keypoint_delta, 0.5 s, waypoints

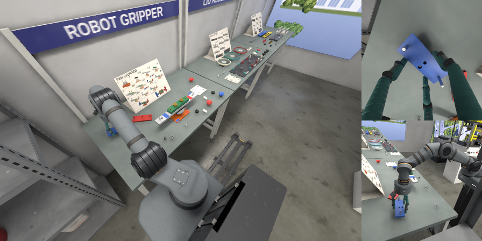R -443 752 547, 0 100 1, -57 -1 82, 81. Base. Camera 793, 0 77 64, 100 0 0

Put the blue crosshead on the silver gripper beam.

R617453508533500565470501431 B500500500
